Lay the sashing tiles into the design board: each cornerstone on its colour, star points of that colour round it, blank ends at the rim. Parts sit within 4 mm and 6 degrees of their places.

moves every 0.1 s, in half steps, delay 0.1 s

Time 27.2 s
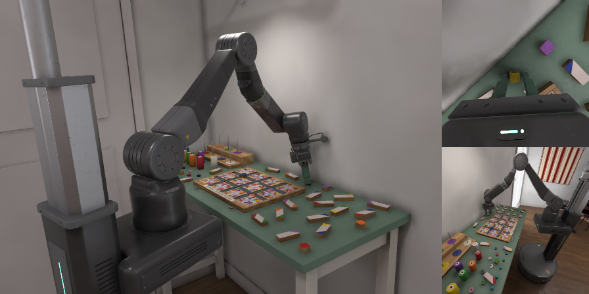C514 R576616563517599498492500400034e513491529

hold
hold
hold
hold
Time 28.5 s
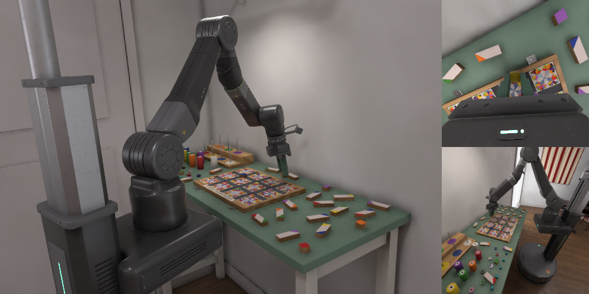C514 R548608566517598505529500404021e493476527

R403506510499464502500
R429510507501474503500
R460510504502486501500
R483506502500494500500
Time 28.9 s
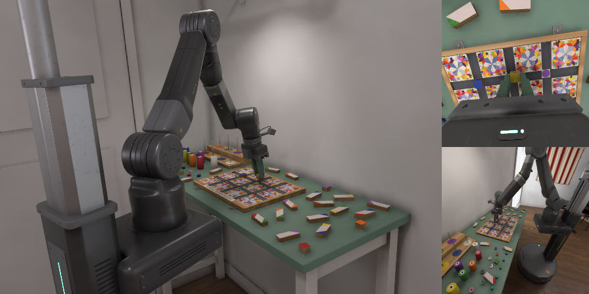C514 R529609568515599509551500414021e485474529

hold
R499500497
hold
hold
hold
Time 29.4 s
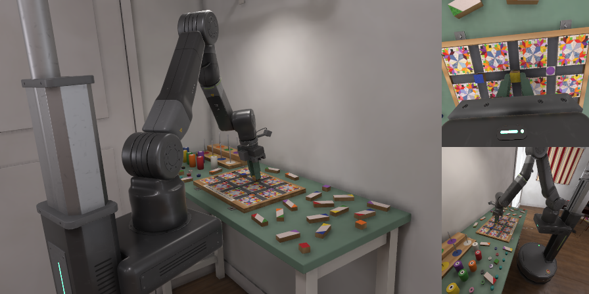C514 R528610568515599509552500415021e485474529

hold
hold
R501498498
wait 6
R499504497
R498510499
R498512499
R498512499
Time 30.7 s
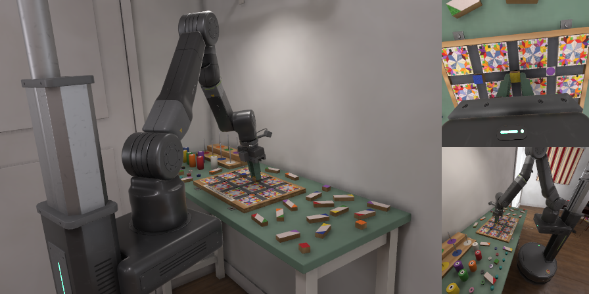C514 R528612568515599508552500415021e486475530

R499510497
R499508497
hold
hold
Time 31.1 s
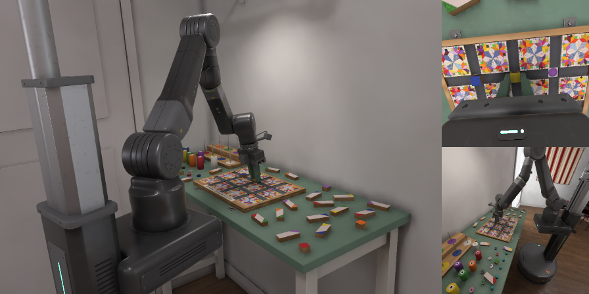C514 R528614568515599509552500415021e486476531

R499500497499500502513
hold
hold
R500500500
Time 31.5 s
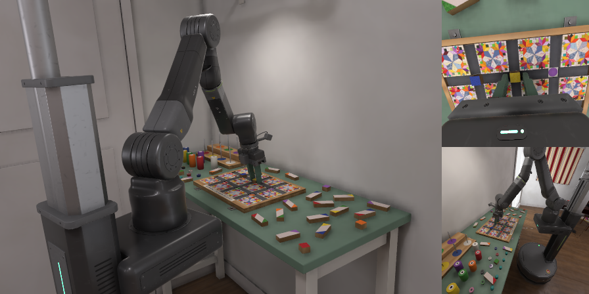C514 R528614568514599508552500415034e486476531

R500496500
R501486498501500498500
R508476495
R523472488500498500500
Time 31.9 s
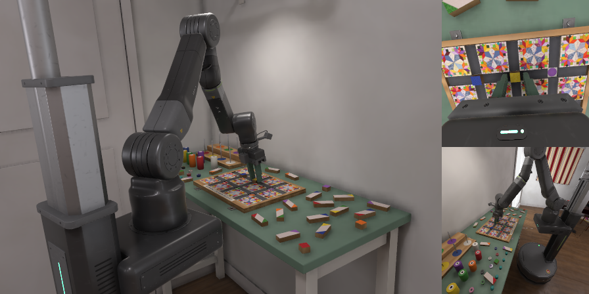C514 R529611568515599509552500415034e486475529

R543476481499496502500
R567486472499496502500
R585494462498494503500
R597498457498494503500
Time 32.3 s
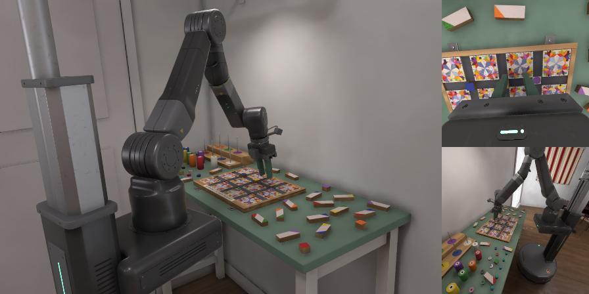C514 R542608563512599508555500416034e494475525

R603498456498492503500
R603500456498492503500
R603498456498494503500
R602500458496494502500
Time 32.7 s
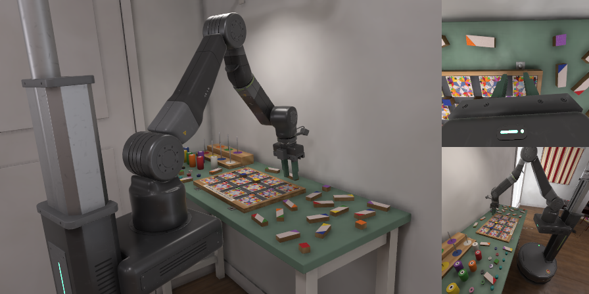C514 R565608554509599507559501420034e508479520

R599500458497492501500
R588504461497492501500
R575508468499496502500
R552508479499498502500
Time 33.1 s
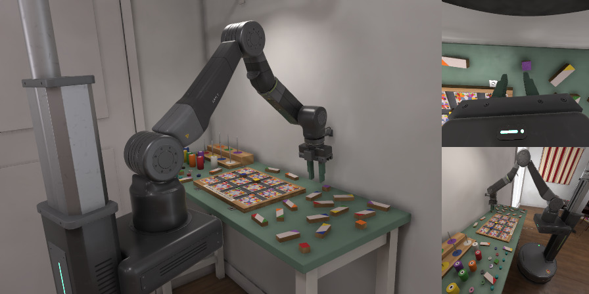C514 R585609546507600506563500423034e520486516

R529506487
R510502494
hold
hold
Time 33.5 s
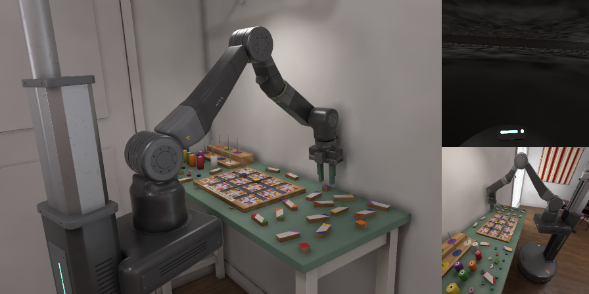C514 R589611545506600506564500423034e522489515

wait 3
R497496501500498500500
hold
R497498501
hold
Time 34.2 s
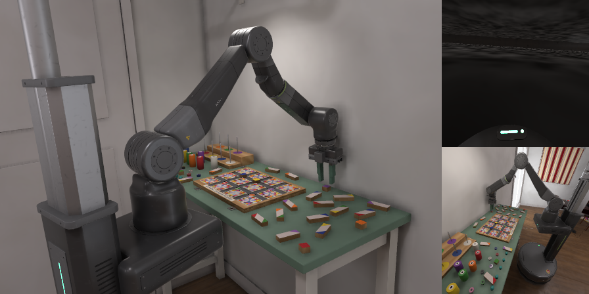C514 R589610545506600506564500423034e522489515

hold
R498518499
R498534499
R498528499
R498512499500500500466
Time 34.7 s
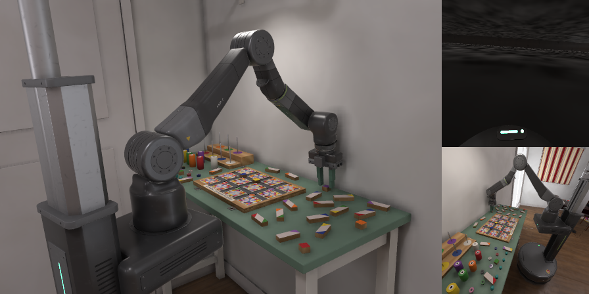C514 R589616545506600505564500423034e524492517

hold
hold
hold
hold
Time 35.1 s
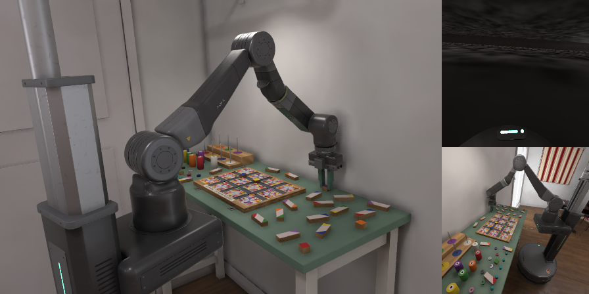C514 R589616545506600505564500423021e524492517

hold
R496496500
R486486501501502498500
R468476502
R440464507500504500500
R412460511499508502500
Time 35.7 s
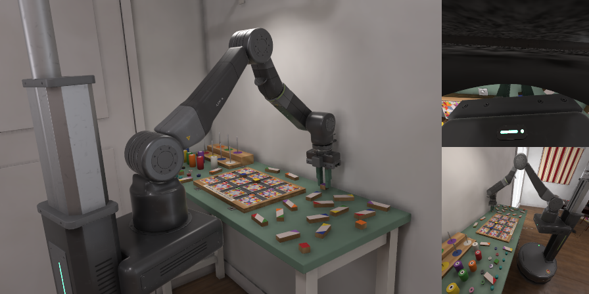C514 R584613545507600506563500423021e519486516

R388472513500510500500
R371488514500510500500
R371498514499510502500
R378500514499510502500
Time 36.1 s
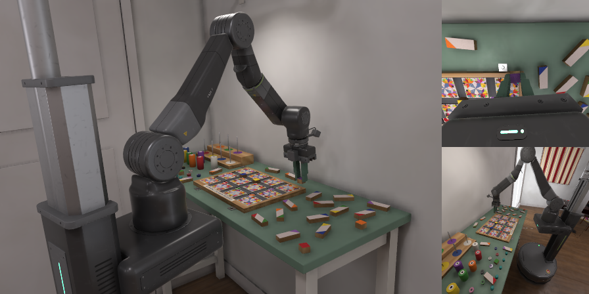C514 R560608548507600505558500418021e504475518

R402506509500508500500
R429510507500506500500
R459510503
R483506502502502501500
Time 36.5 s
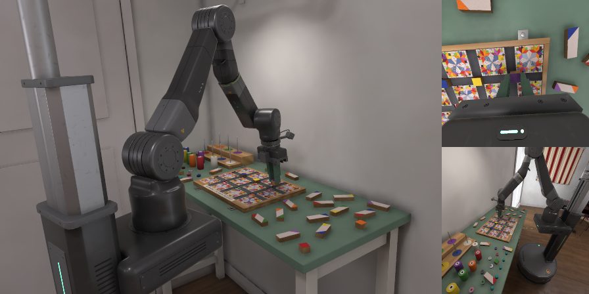C514 R541610550508600504553499415021e495472521

R494502499
hold
hold
hold
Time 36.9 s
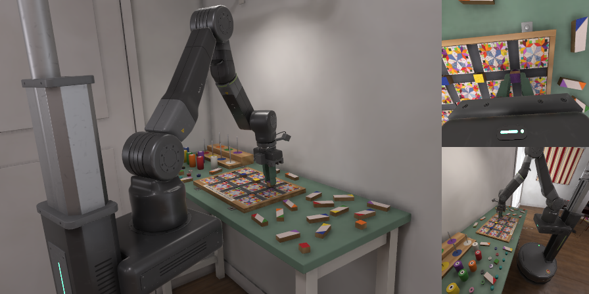C514 R539610550507600505552500415021e495472521

hold
hold
R501500498
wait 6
R498504499
R498508499
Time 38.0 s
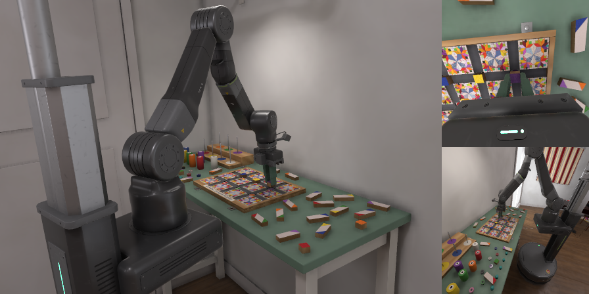C514 R540611550507600505552500415021e496473521

R498512499
R499512497
R499510497
R498506499
